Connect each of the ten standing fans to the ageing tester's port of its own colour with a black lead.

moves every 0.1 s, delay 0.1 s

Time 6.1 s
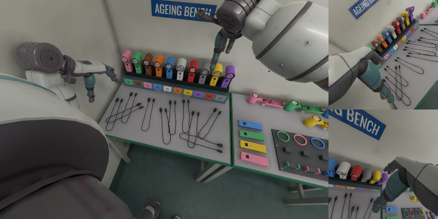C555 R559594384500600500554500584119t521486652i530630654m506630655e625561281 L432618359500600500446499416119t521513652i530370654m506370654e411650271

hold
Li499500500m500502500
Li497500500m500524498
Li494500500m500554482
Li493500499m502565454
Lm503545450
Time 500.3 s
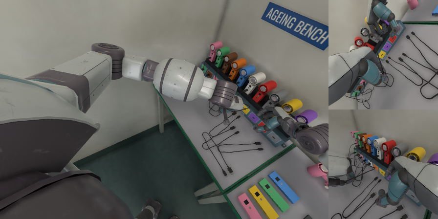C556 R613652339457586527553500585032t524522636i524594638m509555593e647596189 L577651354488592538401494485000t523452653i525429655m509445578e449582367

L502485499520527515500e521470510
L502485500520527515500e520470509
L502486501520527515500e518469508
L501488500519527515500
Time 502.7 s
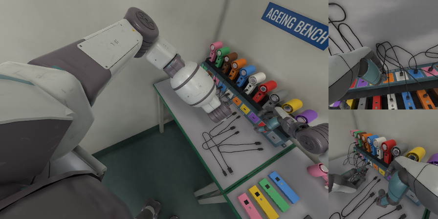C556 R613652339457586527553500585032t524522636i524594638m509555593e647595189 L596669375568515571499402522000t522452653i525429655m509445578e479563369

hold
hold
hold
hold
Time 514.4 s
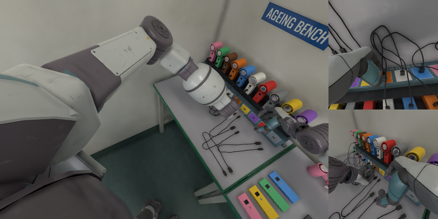C555 R613652339457586527553500585032t524522636i524594638m509555593e647596189 L608675383568519571500403525002t521457652i524425654m509445579e489566366

Lt500508501i499495501m500501510
Rt500502497i500498497 L499499499t500503501m500499506
Rt500505497i501495497 L494495491m500500504
Rt500508498i501492498 L487488482t500499500m500500503e491491505
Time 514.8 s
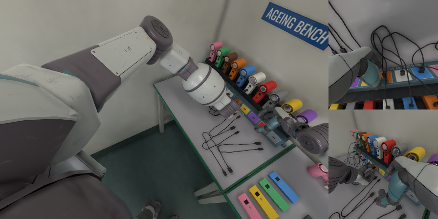C555 R613652339457586527553500585029t524524634i524592636m509555593e647596189 L607674381568519571500403525012t521465654i523419655m509445587e488566366

Rt500510499i501490499 L479478475e485484509
Ri501490500 L474469472m499500503
Rt501505500i501495500 L468460473m499500503
Rt501506500i501495500 L465451476499499499500
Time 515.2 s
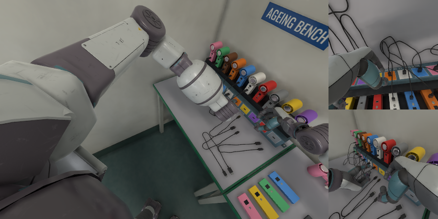C555 R613652339457586527553500585013t524534633i526581635m509555593e647596189 L597662370568519571500403526011t522464653i523419655m508446591e480558370

Rt501500500i500499500 L460450481496495497500
Rt500497499i500496499m500499499 L457456484492489494500e456480509
Rt500497500i500499500m500499500 L458466490487481490500
Rt499503500i500498500 L460476496482475486500
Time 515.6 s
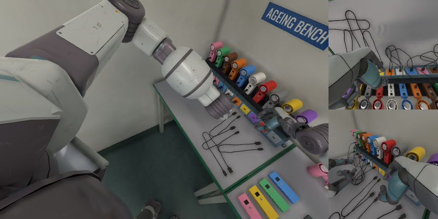C555 R613652339457586527553500585011t525534633i526577635m509554593e647596189 L580644364559522578488407535011t522464653i523419655m508446592e463550374

L463486501479471485500
Rt500505500 L465489504479471484500
Rt500501499i500498499 L467490505479471484500
Rt501504498i501494498m500500497 L467492506479471484500e454513494
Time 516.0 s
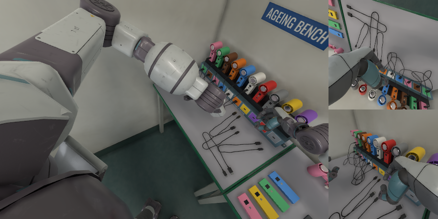C556 R613652339457586527553500585006t524539633i526576635m509554593e647596189 L564640365531537587453426548011t522464653i523419655m508446592e443557373

Rt500501500i500501500m500501500 L468492506479471484500e456511493
Rt500502500i500499500m500501500 L469492507479471484500e455510491
Rt500500501i500503501m500500502 L468494508479471484500e454509489
Ri500502501 L468492509479471484500
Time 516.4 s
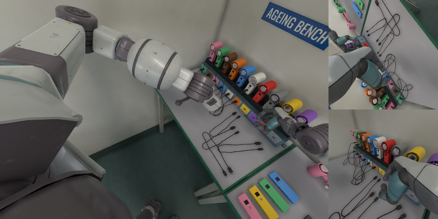C555 R613652339457586527553500585004t524540633i527575634m509554592e647595189 L550637368506559581420454539011t522464653i523419655m508446592e425560370

L467493509479471484500
L467493509479472484500
L466493509479472484500
L465494509479472484500
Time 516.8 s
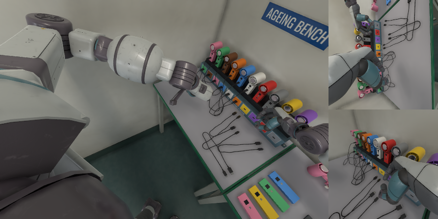C555 R613652339457586527553500585005t524540633i527577635m509554593e647596189 L536635370493580559402483512011t522464653i523419655m508446592e405562363

L465494509479471484500e454493479
L465494510479471484500
L465494511479472485500
L464494511479472485500
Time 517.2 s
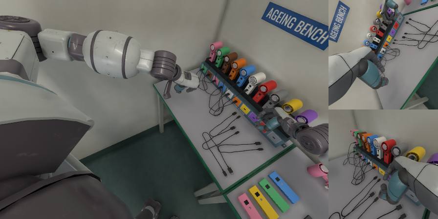C555 R613652338457586527553500585005t524540633i527577635m509554593e647595188 L522633372495595529404503474011t522464653i523419655m508446592e386558353

L463495510479471484500
L463496509479471484500
L463496509479472485500
L464496509480473485500
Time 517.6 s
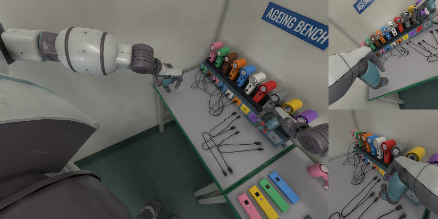C555 R613652339457586527553500585005t524540633i527577635m509554593e647595189 L509632375508600504420509440011t522464653i523419655m508446592e374554344

L469497508482477487500
L475498506486481490500
L483499504490487493500
L489499502493491495500
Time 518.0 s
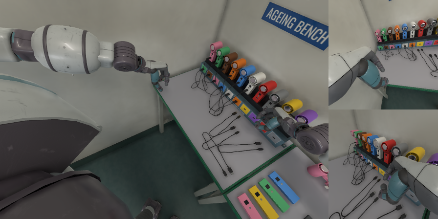C555 R613652339457586527553500585005t524540633i527577635m509554593e647595189 L498630377528595486446503416011t522464653i523419655m508446592e361547332

L494500501
hold
L500500500500500500500
L500500500
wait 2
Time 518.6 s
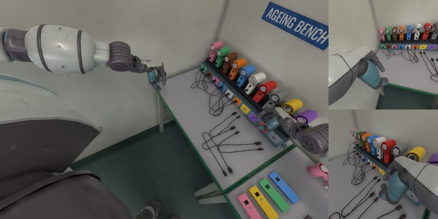C555 R613652339457586527553500585005t524540633i527577635m509554593e647595189 L496630377531594484449502414011t522464653i523419655m508446592e360546331

hold
L500500499
hold
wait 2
R493500502501494497500t500496500i499503500 L510507501500503500500
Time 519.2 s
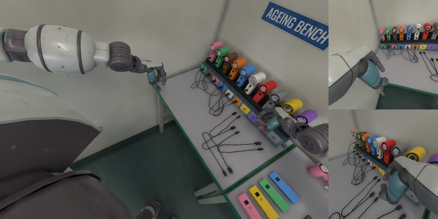C555 R613652339457586527553500585005t524540633i527577635m509554593e647595189 L496630377531594484449502414011t522464653i523419655m508446592e360546331

R485500504501488493500i499504500 L522514502500506500500
R476502508501481490500t500496500 L535523503500509500500
R471503510502476488500 L543527504500511500500e534524531
R465506512502471486500 L549531504500513500500e542526534
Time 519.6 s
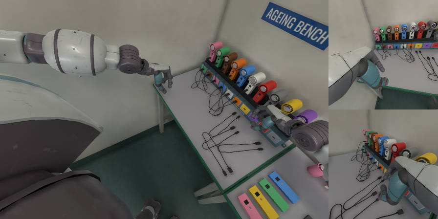C555 R605653341463591519531492595011t524536633i526581635m509554593e648594195 L508638377528594480439501421011t522464653i523419655m508446592e370554340

R461507512503468484500 L552531505501513500500e546527533
R459510512503467483500 L546530503500512500500
R458514510502467483500 L538525502500510500500
R458519511502467484500e498495543 L526517502501507500500
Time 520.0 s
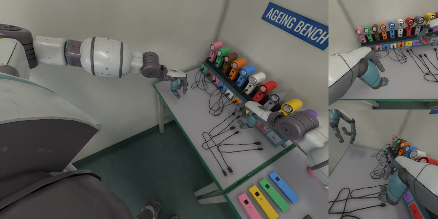C556 R589657345479597510484487598011t524536633i526581635m509554593e648593209 L527650379524594475426501432011t522464653i523419655m508446592e387564352

R461525510502469485500e495498543 L517510502501505499500
R470531507502476488500e492503535 L508505501
R479533504501483492500
R490527502501491496500
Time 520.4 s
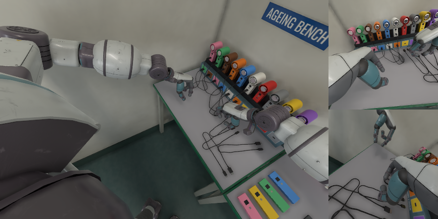C556 R577669348494600508449490585011t524536633i526581635m509554593e646593223 L532653379524594475423502436011t522464653i523419655m508446592e392566354

R496519501500496499500
R499510500
R499503500500500500500
R500501500
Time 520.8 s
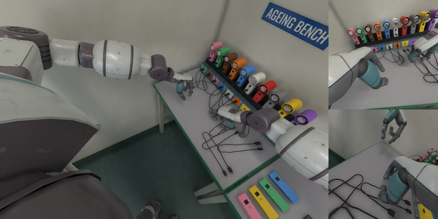C555 R576674348495600507445491583011t524536633i526581635m509554593e644595225 L532653379524594475423502436011t522464653i523419655m508446592e391566355

hold
hold
hold
R499516499
R499530498
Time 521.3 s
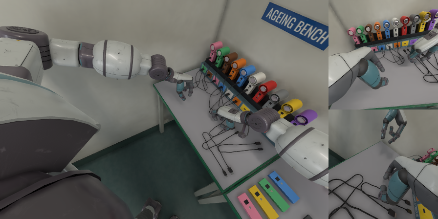C555 R576676349495600508446491583011t524536633i526581635m509554593e644596225 L532653379524594475424502436011t522464653i523419655m508446592e391566355

R499532497
R501519500
R500511501
R499509499
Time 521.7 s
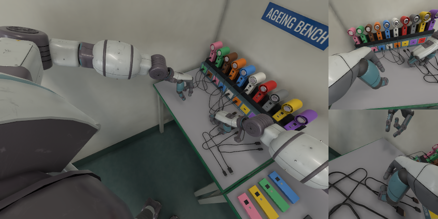C555 R576686348495600507446491583011t524536633i526581635m509554593e641600225 L532653379524594475424502436011t522464653i523419655m508446592e391566355

R500505500
Rt500503501i500497500
Rt500504501i500495500
R500504500500500500500
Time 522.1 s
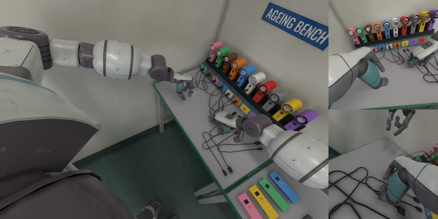C555 R576686348495600507446491583009t524537632i526578635m509554593e641600226 L532653379524594475424502436011t522464653i523419655m508446592e392566355

Ri501495500
Ri501495500
Ri501495500
Rt500503501i500495500
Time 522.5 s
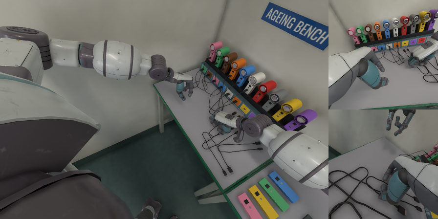C555 R576686348495600507446492583004t524538632i527572635m509554593e641600226 L532653379524594475424502436011t522464653i523419655m508446592e392566355

Rt500504501i500495500
Ri501495500
Rt501505501i501495500
Ri501495499
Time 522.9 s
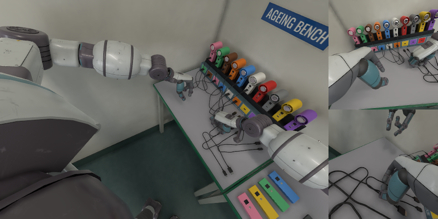C555 R576686348495600507446492583000t523541633i528566635m509554593e641600226 L532653379524594475424502436011t522464653i523419655m508446592e392566355

Rt500505500i500496499
Rt500505500
hold
Rt501504501
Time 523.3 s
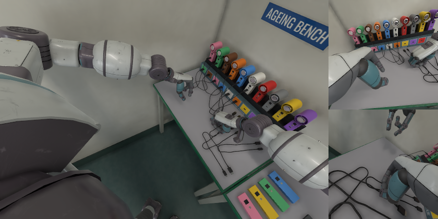C555 R576686348495600507446492583000t523544633i528562635m509554593e641600226 L532653379524594475424502436011t522464653i523419655m508446592e391566355

Rt501504501
Rt501504501
Rt500505501
Rt501501499
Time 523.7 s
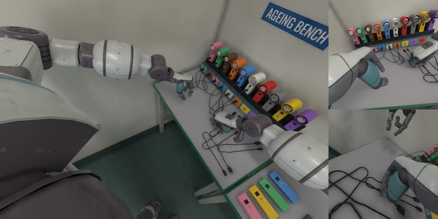C555 R576686348495600507446491583000t523546633i528563635m509554593e641600226 L532653379524594475424502436011t522464653i523419655m508446592e391566355

Rt501505498i501495497m500500497
Rt502508496i502491495m500499496
Rt502510496i502491495m500499496
Rm500500496
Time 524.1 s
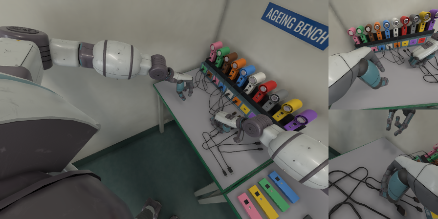C555 R576686348495600507446491583000t524546633i530562635m509553589e641600226 L532653379524594475424502436011t522464653i523419655m508446592e391566355

Rm500500496
Ri500491494m500500496
Rm500500496
Rm500500496
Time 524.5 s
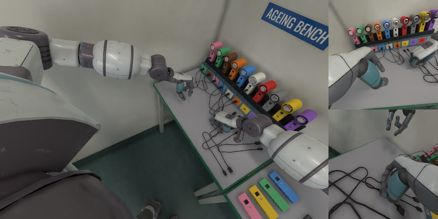C555 R576686348495600507445491583000t525546633i531562635m509554584e641600226 L532653379524594475424502436011t522464653i523419655m508446592e391566355

R498502500m500500496
R498498500m500501497
R499492500m500501498
R500485500t500510495m500502498
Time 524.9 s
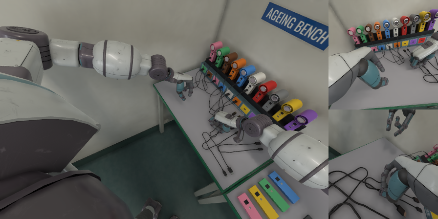C556 R576685347495600507445492583000t525546633i532562635m509554580e641600225 L531653379524594475424502436011t522464653i523419655m508446592e391566354

R498483503
R492487507500502502500
R487487510500507505500
R484482510500514509500
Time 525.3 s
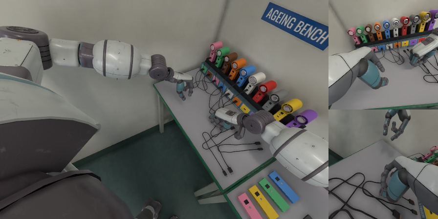C555 R573679350493599508449490586000t525546633i532562635m509556579e641600226 L532653379524594475424502436011t522464653i523419655m508446592e391566355

R483472508500519513500e495512489
R484463503500524517500e495516482
R488456498500525518500
R492455493500523517500
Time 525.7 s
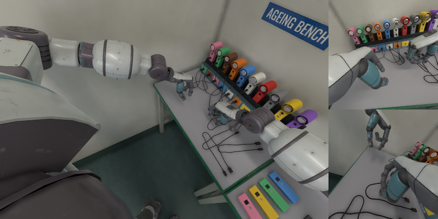C555 R566664352474596512481483597000t525546633i532562635m509556579e639605219 L531653379524594475424502436011t522464653i523419655m508446592e391566354

R496452492500521515500
R499453490500519513500
R501454489500519513500 L502503496500498501500
R503453489500519513500 L507504490500496501500
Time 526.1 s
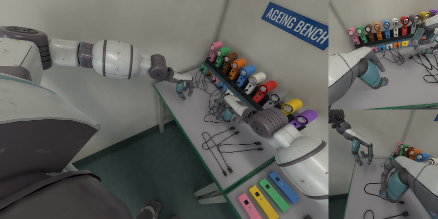C555 R565644348461589521512482598000t525546633i532562635m509556579e637610209 L532653379524594475424502435011t522464653i523419655m508446592e391566354

R505453488500520514500e497506483 L513506481500493500500
R507453488500521514500e496505486 L518508474500490500500
R508453489499521515500 L522509468500487500500
R507454490499520515500 L524509466500485500500
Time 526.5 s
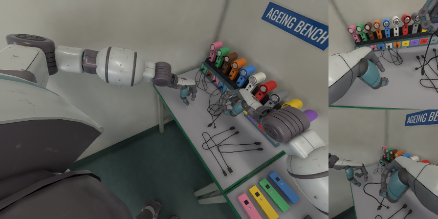C555 R567624345451581534543488590000t525546633i532562635m509556579e636613203 L538656370527594478433501425011t522464653i523419655m508446592e395575354

R507459491500519513500 L523510466500486500500e520532498
R506466493500516511500 L521509471501488500500e521528499
R505474495500512509500 L516505479501491500500
R503483497499508506500 L511505485500494500500
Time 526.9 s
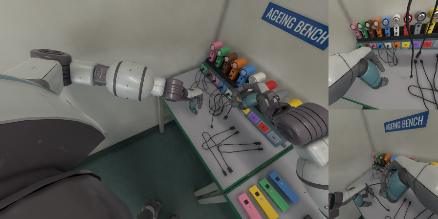C555 R570609342447572545563497577000t525546633i532562635m509556579e634616203 L547659358530594483447502415011t522464653i523419655m508446592e403586353

R501490498499505503500 L506503491500496500500
hold
L500500499
R500501500500500500500
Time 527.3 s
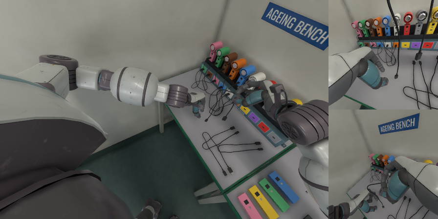C555 R570606341448571547567500574000t525546633i532562635m509556579e633616204 L549659356531594484450502413011t522464653i523419655m508446592e405589353

hold
hold
hold
hold
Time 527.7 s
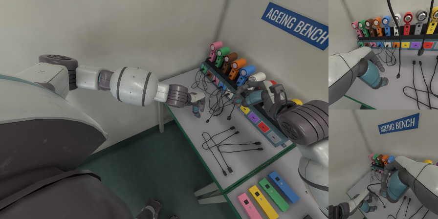C555 R570607341448571547567500574000t525546633i532562635m509556579e633616203 L549659356531594484450502413011t522464653i523419655m508446592e404589353

hold
hold
hold
hold
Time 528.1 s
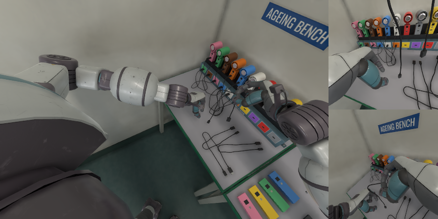C555 R570607341448571547567500574000t525546633i532562635m509556579e633616203 L549659356531594484450502413011t522464653i523419655m508446592e404589353

hold
hold
hold
hold
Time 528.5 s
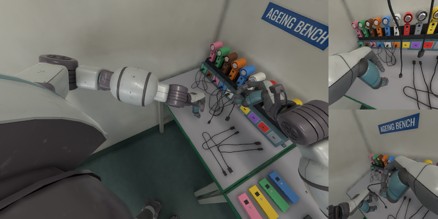C555 R570607341448571547567500574000t525546633i532562635m509556579e633616203 L548659356531594484450502413011t522464653i523419655m508446592e404589353

hold
hold
hold
hold
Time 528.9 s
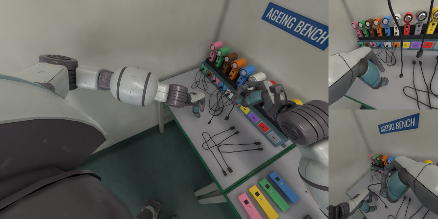C555 R570607341448571547567500574000t525546633i532562635m509556579e633616203 L548659356531594484450502413011t522464653i523419655m508446592e404589353

hold
hold
hold
L501499495500496499500
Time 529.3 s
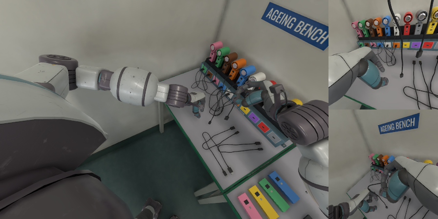C555 R570607341448571547567500574000t525546633i532562635m509556579e633616203 L548659356531594484450502413011t522464653i523419655m508446592e404589353

L502498490499491498500
L504497484497487496500
L507496480497484495500
L515501478497484496500e521528493
